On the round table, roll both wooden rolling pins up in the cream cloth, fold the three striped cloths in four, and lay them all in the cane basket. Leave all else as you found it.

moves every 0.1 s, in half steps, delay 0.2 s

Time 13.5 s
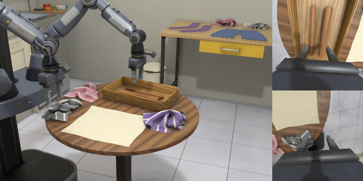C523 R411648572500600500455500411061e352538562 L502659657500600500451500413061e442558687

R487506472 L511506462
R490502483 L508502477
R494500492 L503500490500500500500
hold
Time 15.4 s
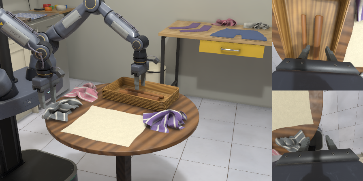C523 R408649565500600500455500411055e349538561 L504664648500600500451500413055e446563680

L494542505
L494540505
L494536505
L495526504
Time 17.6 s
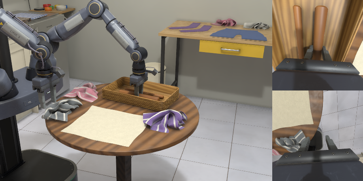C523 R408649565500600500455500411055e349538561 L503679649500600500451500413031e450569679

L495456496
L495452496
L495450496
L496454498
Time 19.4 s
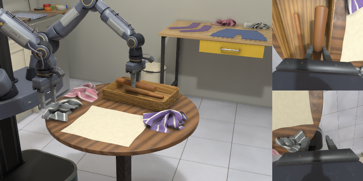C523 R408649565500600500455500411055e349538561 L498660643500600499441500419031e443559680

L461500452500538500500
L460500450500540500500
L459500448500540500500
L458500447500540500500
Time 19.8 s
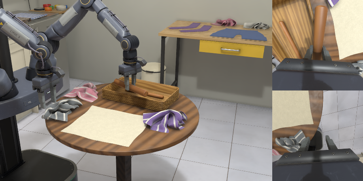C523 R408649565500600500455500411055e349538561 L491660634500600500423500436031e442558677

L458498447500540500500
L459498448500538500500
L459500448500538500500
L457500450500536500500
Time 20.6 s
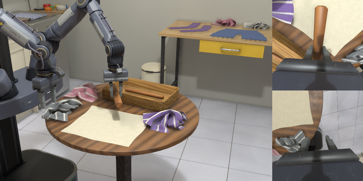C523 R408649565500600500455500411055e349538561 L475661613500600500401500485031e440558668

L462508456500530500500
L461510454500530500500
L460514453500530500500
L460518453499530498500
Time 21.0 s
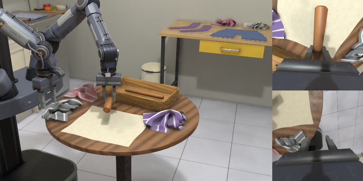C523 R408649565500600500455500411055e349538561 L467663604500600500400500507031e441560664

L463520458497526500500
R498498501 L464520462498524501500
L470520467500522500500
L474520472500520500500
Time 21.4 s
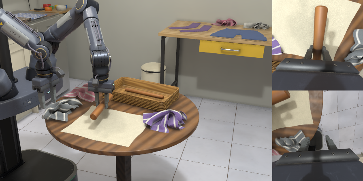C523 R408649565500600500455500411055e349538561 L459667594500600500404500527031e440563657

L483520480500514500500
L489518488500508500500
L494518495
L497518500
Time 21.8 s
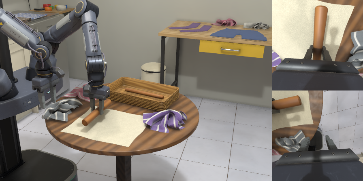C523 R408649565500600500455500411055e349538561 L455672588500600500408500539031e441567651

L498520501
L500520503
L498518501
L500516500
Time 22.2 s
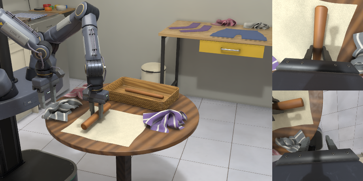C523 R408649565500600500455500411055e349538561 L454676588500600500408500540031e441569649

L500512500
L500510503
hold
hold
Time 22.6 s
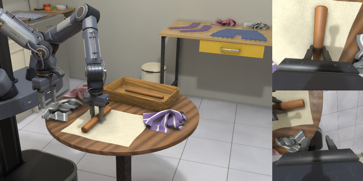C523 R408649565500600500455500411055e349538561 L455680588500600500408500540031e442571647

hold
L498502501500500500515
hold
hold
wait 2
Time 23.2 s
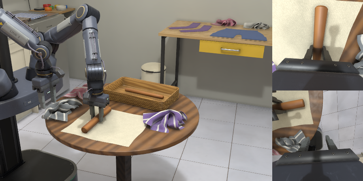C523 R408649565500600500455500411055e349538561 L455680588500600500408500540037e442572647

hold
L498494501
L500488503
L500478503
L501468502
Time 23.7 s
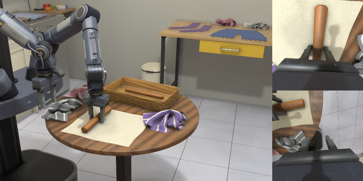C523 R408649565500600500455500411055e349538561 L455680588500600500408500540046e442572647

L500460500
L500456503
L500462503
L500468503
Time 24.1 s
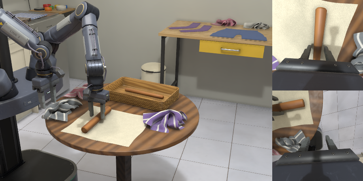C523 R408649565500600500455500411055e349538561 L455674588500600500408500540046e441569649

L500480503
hold
hold
hold
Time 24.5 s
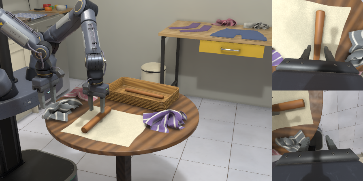C523 R408649565500600500455500411055e349538561 L455668588500600500408500540046e440565652

hold
L510494513500492500500
L520490527500484500500
L530486543500476500500
L533484550500472500500
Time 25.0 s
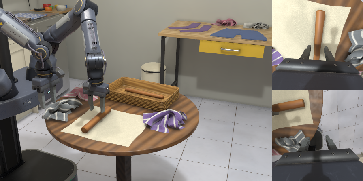C523 R408649565500600500455500411055e349538561 L455667589500600500408500538046e440565652

L540480557499466498500
L543478560499464498500
L544480565500462500500
L546480565500462500500
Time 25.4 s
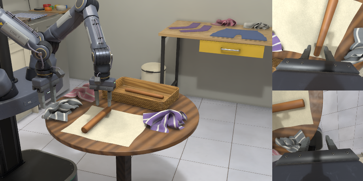C523 R408649565500600500455500411055e349538561 L463664599500600500402500519046e440561659

L550482570500460500500
L548484567500462500500
L545488564500462500500
L543492560500464500500
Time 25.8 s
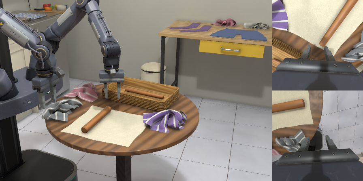C523 R408649565500600500455500411055e349538561 L473660612500600500400500492046e440558668

L543496560500466500500
L544498562500466500500
L545500564500464500500
L546500565500462500500
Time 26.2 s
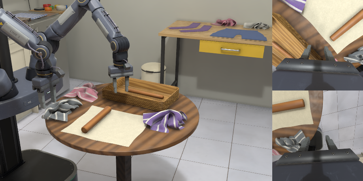C523 R408649565500600500455500411055e349538561 L482659625500600500406500466046e440556675

L549502568502460499500
L549504568502460499500
L546506565500464500500
L547506562500464500500
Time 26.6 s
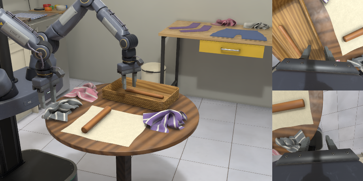C523 R408649565500600500455500411055e349538561 L492659638500600500419500442046e441557680

L544506559500466500500e517520522
L539508556500470500500
L533508548500474500500
L527508540500478500500
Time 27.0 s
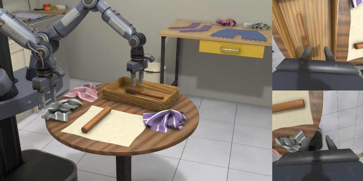C523 R408649565500600500455500411055e349538561 L502661651500600500436500423046e444560684

L519508528500486497500
L513510520500490497500
L506514511
L505520506500498500500
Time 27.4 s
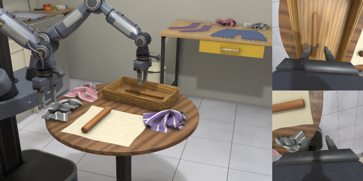C523 R408649565500600500455500411055e349538561 L508663660500600500449500414046e446563686

L502528503
L500534503
L500538503
L500538503
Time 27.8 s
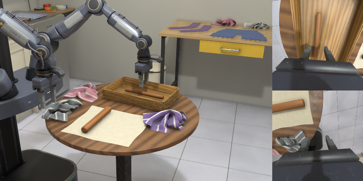C523 R408649565500600500455500411055e349538561 L510667661500600500451500413046e448566686

L501536502
L500532500
L498524501
L498516501
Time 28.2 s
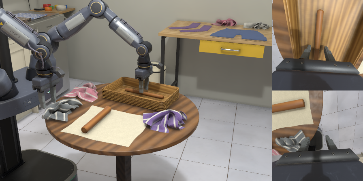C523 R408649565500600500455500411055e349538561 L510676662500600500451500413046e451570686

L498506501
hold
hold
L497498500500500500460
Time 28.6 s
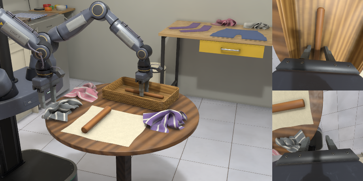C523 R408649565500600500455500411055e349538561 L510679662500600500451500413046e452572685

L497498500500500500460
L498498501500500500460
L500498500500500500460
hold
hold
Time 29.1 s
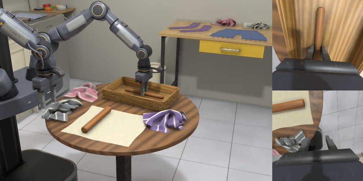C523 R408649565500600500455500411055e349538561 L510680662500600500451500413020e452572685

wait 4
L497484500
L496468498
L495450496
L495444496
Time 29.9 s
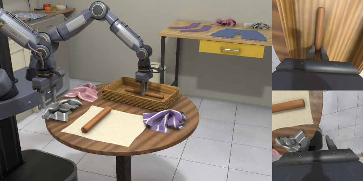C523 R408649565500600500455500411055e349538561 L510679662500600500451500413018e452572685

L495440494
L495444494
L495452494
L492466493
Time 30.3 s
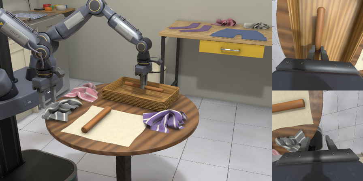C523 R408649565500600500455500411055e349538561 L509668661500600500451500413018e448566686

L490482487500502500500
L488492484500506500500
L485496476500510500500
L479496468500516500500
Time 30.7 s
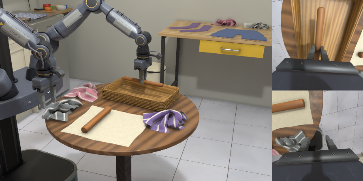C523 R408649565500600500455500411055e349538561 L508661659500600500451500413018e446563686

L474496459500520500500
L472496456500524500500
L470496450500528500500
L466496445500530500500
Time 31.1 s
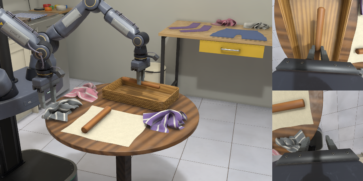C523 R408649565500600500455500411055e349538561 L504661653500600500442500419018e445561684

L464496442500532500500
L464498439500534500500
L462498436500536500500
L460498437500538500500
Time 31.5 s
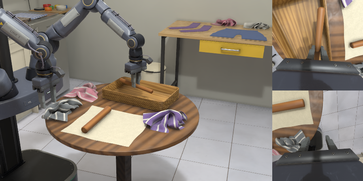C523 R408649565500600500455500411055e349538561 L498660642500600500426500433018e443560680

L461496434500538500500
L462498436500536500500
L462498439500536500500
L463498440498536501500
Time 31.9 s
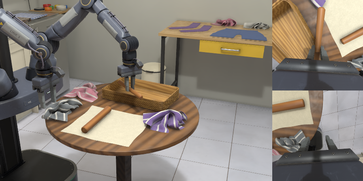C523 R408649565500600500455500411055e349538561 L491660629500600500411500455018e443560675

L464498442498534501500
L468498447500530500500
L469498448499530498500
L469502448500530500500
